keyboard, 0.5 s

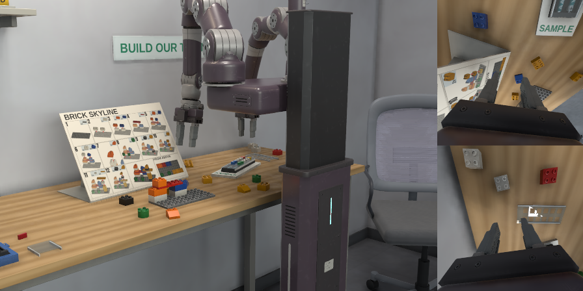R 121 388 2250, -1 100 0, 82 1 -58, 46. L -118 348 1840, -11 98 -14, 82 1 -57, 47. Base. Camera 1261, 0 19 98, 100 1 0

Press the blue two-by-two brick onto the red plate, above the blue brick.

R> d32 f23 w54 q1 L> d39 f24 w58
